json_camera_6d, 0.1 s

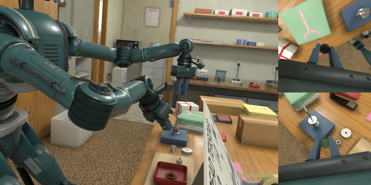R 99 121 947, 45 67 60, 65 21 -73, 23. L 192 -2 1184, -8 98 20, -83 4 -56, 26. Base. Camera 380, 9 -98 -19
{"right": {"position": [0.099, 0.121, 0.947], "rotation": [0.613, -0.713, 0.339, 0.652, 0.214, -0.728], "gripper": 0.023}, "left": {"position": [0.192, -0.002, 1.184], "rotation": [0.552, 0.211, -0.807, -0.830, 0.041, -0.557], "gripper": 0.026}, "base": [0.000, 0.000, 0.000]}

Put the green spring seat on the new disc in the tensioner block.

{"right": {"position": [0.115, 0.078, 0.961], "rotation": [0.599, -0.717, 0.358, 0.674, 0.209, -0.709], "gripper": 0.000}, "left": {"position": [0.192, -0.002, 1.184], "rotation": [0.552, 0.211, -0.807, -0.830, 0.041, -0.557], "gripper": 0.012}, "base": [0.000, 0.000, 0.000]}
